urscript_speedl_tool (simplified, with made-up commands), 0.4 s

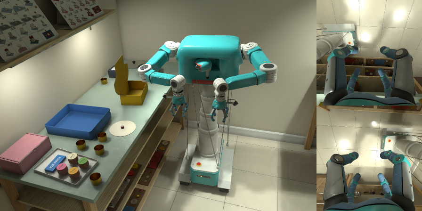R 58 932 1428, 1 100 1, 89 -1 46, 67, tips 0 -41 123, 41 0 123, 0 40 123, -41 0 123. L 288 934 1349, 0 100 1, 46 1 -89, 68, tips 0 41 123, 41 0 123, 0 -40 123, -40 0 123. Base. Camera 1084, -4 52 85, 100 8 0

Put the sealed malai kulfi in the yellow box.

right: speedl(in_tool([0.000, -0.001, 0.001, 0.00, 0.00, 0.00]), a=5)
right: rq_move(118)
right: set_thumb([0.000, 0.000, 0.000])
right: set_index([0.000, 0.000, 0.000])
right: set_middle([0.000, 0.000, 0.000])
right: set_ring([0.000, 0.000, 0.000])
left: speedl(in_tool([0.000, 0.000, 0.000, 0.00, 0.00, 0.00]), a=5)
left: rq_move(117)
left: set_thumb([0.000, 0.000, 0.000])
left: set_index([0.000, 0.000, 0.000])
left: set_middle([0.000, 0.000, 0.000])
left: set_ring([0.000, 0.000, 0.000])
set_base([0.296, 0.000, 0.000])
